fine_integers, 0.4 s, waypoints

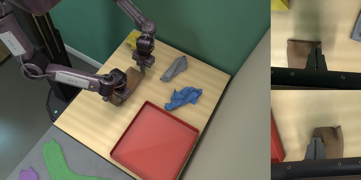R 457 -76 863, 0 0 -100, -100 0 0, 2. L 459 150 863, 0 0 -100, 100 0 0, 2. Base. Camera 799 -510 1957, -24 42 -88, 85 53 2
45725,-7553,86293,22158,-22259,-54,209,45938,14971,86335,-22257,-22153,-84,172,0,0,0

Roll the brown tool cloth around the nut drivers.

47599,-7556,85947,22153,-22268,-35,47,47852,14951,86013,-22262,-22161,-89,36,-12,-8,1
